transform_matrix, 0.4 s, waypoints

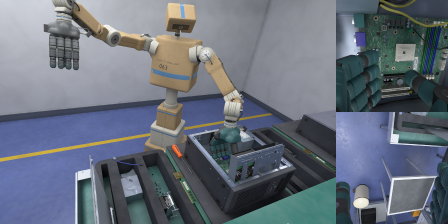R 751 -281 605, 28 9 -96, 61 75 25, 156, tips 0 -96 181, 43 93 184, 14 93 184, -14 93 184, -43 93 184. L 548 526 208, 15 12 -98, 67 72 19, 46, tips 0 37 180, 43 -34 183, 14 -34 183, -14 -34 183, -43 -34 183. Camera 1391 484 885, -82 -30 -49, -38 92 9
right matrix: -0.739 0.611 0.283 0.751 0.655 0.751 0.086 -0.281 -0.160 0.249 -0.955 0.605; gripper: 0.156; thumb: 0.000 -0.096 0.181; index: 0.043 0.093 0.184; middle: 0.014 0.093 0.184; ring: -0.014 0.093 0.184; little: -0.043 0.093 0.184
left matrix: -0.727 0.670 0.147 0.548 0.686 0.717 0.123 0.526 -0.023 0.190 -0.981 0.208; gripper: 0.046; thumb: 0.000 0.037 0.180; index: 0.043 -0.034 0.183; middle: 0.014 -0.034 0.183; ring: -0.014 -0.034 0.183; little: -0.043 -0.034 0.183

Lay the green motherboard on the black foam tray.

right matrix: -0.739 0.611 0.283 0.751 0.655 0.751 0.087 -0.281 -0.160 0.250 -0.955 0.605
left matrix: -0.730 0.684 0.000 0.519 0.684 0.729 -0.030 0.489 -0.021 -0.022 -1.000 0.195
